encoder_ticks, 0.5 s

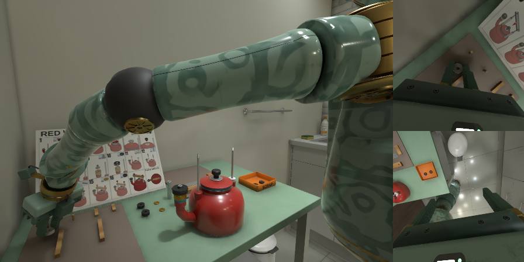R joints 163 51 -138 111 -87 108 -172, 382 -297 410, 3 0 -100, -1 -100 0, 110. L joints 80 60 -113 44 -92 42 16, 526 665 34, 35 26 -90, 62 -79 1, 22. Torso joints 392. Base. Camera -42 570 345, 83 -54 -13, -54 -84 0
3906,2633,482,3307,1059,3275,90,110,2956,2726,766,2548,1007,2526,2229,22,392,0,0,2048

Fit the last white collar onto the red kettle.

3905,2633,482,3306,1060,3275,90,110,3152,2941,737,2949,843,2615,2105,18,392,0,0,2048
